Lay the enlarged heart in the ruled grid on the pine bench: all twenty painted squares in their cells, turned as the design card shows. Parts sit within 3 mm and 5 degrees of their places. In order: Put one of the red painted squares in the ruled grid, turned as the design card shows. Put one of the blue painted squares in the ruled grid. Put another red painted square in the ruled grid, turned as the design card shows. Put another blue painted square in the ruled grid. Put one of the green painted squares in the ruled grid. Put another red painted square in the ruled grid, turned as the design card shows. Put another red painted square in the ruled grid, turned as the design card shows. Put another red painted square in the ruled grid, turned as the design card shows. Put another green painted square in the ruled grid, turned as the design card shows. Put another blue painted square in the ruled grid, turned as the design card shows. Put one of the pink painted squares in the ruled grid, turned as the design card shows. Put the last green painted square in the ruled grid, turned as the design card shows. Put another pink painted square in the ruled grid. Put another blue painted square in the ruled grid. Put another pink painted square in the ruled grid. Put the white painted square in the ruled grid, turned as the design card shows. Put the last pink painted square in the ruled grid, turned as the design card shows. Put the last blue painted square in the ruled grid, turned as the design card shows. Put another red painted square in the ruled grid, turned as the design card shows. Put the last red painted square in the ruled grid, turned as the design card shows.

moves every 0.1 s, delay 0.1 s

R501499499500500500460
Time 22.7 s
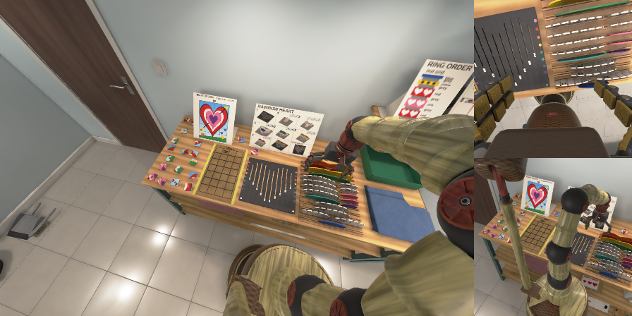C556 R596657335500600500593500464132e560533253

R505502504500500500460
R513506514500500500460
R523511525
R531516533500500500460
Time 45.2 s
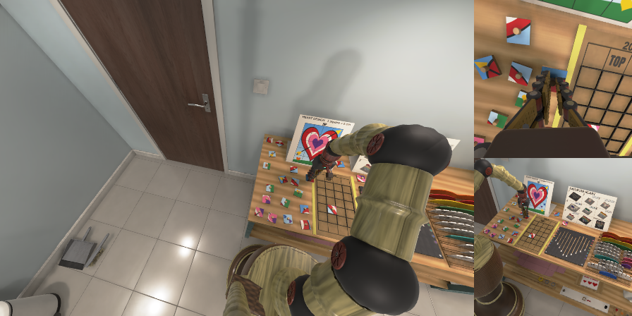C556 R612708356499600500600501500009e579562291

R546507490
R531513493
R516515496
R504510498
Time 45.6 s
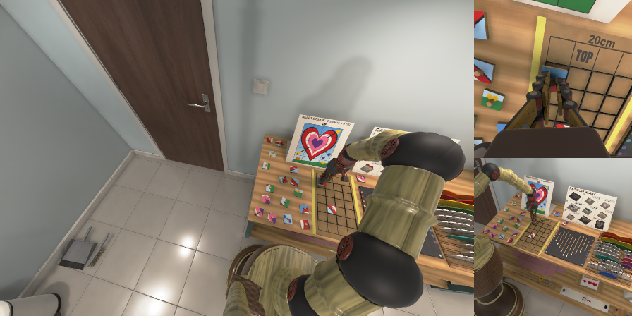C556 R629713352499600500600501500009e589566291

R500502499
hold
hold
hold
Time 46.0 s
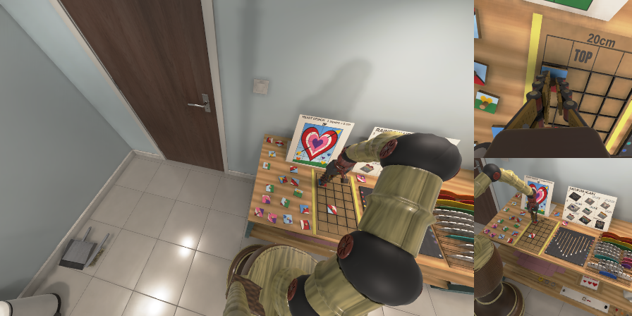C556 R630715352500600500600500500008e591568292

hold
R499499500
R498499501
hold
hold
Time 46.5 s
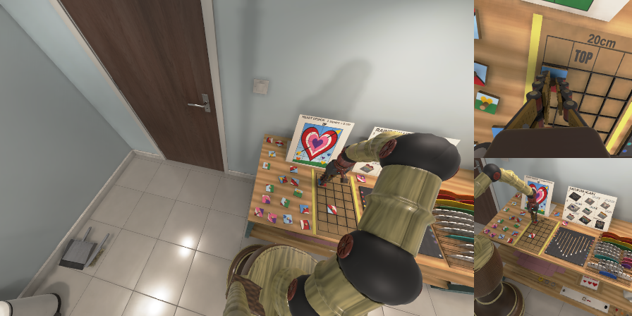C556 R629715352500600500600500500008e591568292

hold
R500501498
R500504498500499500500
R500506498
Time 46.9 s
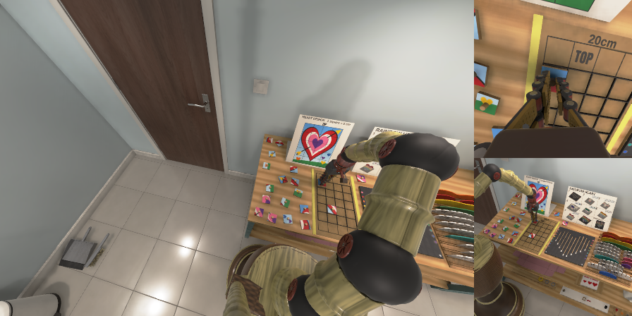C556 R629716352500600500600500500009e591568292

R500506499
R500504499
R500503499500500500518
R499502499
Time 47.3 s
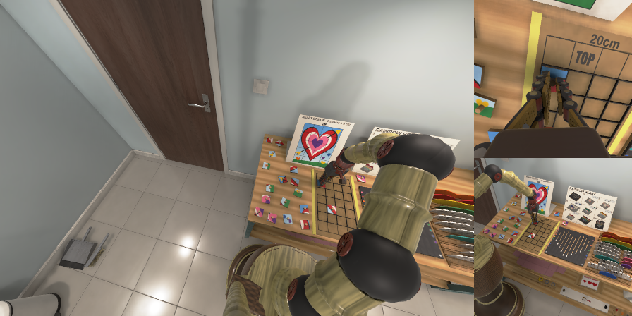C556 R630718352500600500600500501008e591570293

hold
hold
hold
hold
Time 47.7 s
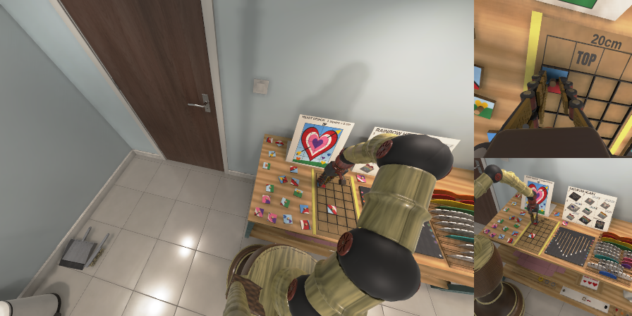C556 R630719352500600500600500501025e592571294

hold
hold
hold
R495487500
R488477500
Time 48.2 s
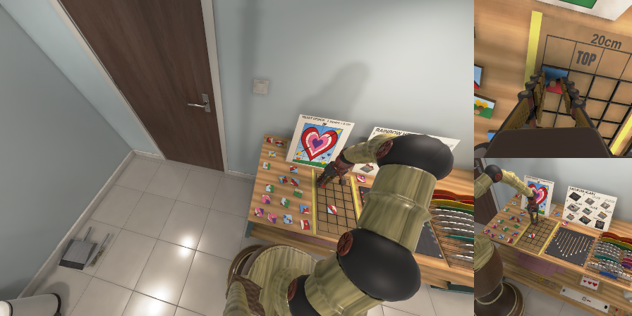C556 R629719352500600500600500501027e592571293

R472477502
R455487503500501500500
R447494505500502500500
R446497505500502500500
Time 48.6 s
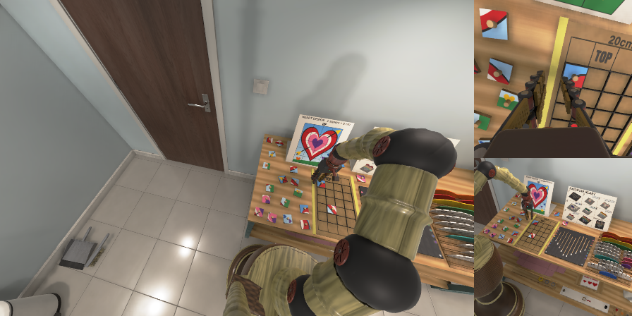C556 R615711354501600500600499500027e584564292

R448500504500502501500
R453503503500502501500
R465506502500502501500
R478508502500502501500
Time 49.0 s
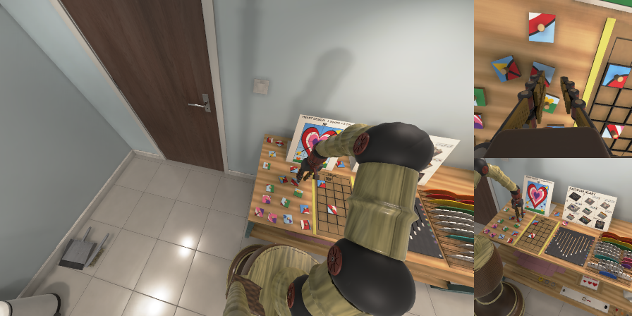C556 R594712356501600500600499497027e573561293

R490506500
hold
hold
hold
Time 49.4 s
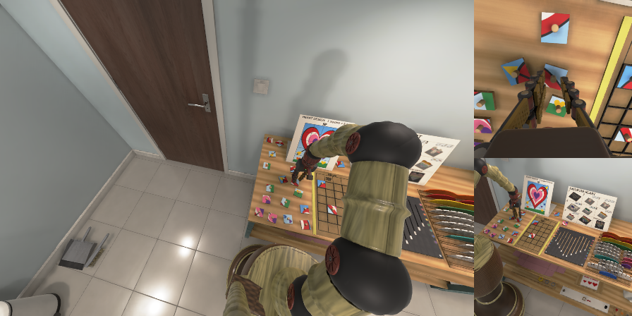C556 R590715356500600500600500495027e570563294

hold
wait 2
R501498498
hold
hold
